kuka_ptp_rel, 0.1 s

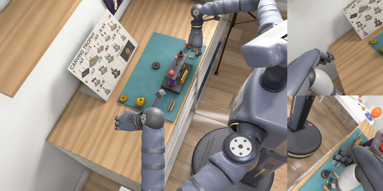R joints 34 68 -53 86 110 -78 -103, 402 -381 862, 0 0 -100, -30 96 0, 30, tips 15 25 124, 24 69 125, 7 69 125, -10 40 66, -21 40 59. L joints 80 66 -57 133 70 -94 62, 449 241 1162, 0 0 -100, -100 -1 0, 96, tips 15 12 123, 21 -106 124, 4 -106 125, -13 -107 122, -28 -104 102. Torso joints 761. Base. Camera 152 502 2114, 30 -36 -88, -90 -41 -13

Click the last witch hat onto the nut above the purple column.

R: PTP_REL {A1 -0.50, A2 -0.80, A3 -0.21, A4 -1.10, A5 -0.39, A6 0.51, A7 -0.81}
R: GRIP(29.8)
L: PTP_REL {A1 -0.01, A2 0.05, A3 0.01, A4 0.03, A5 0.02, A6 0.02, A7 0.00}
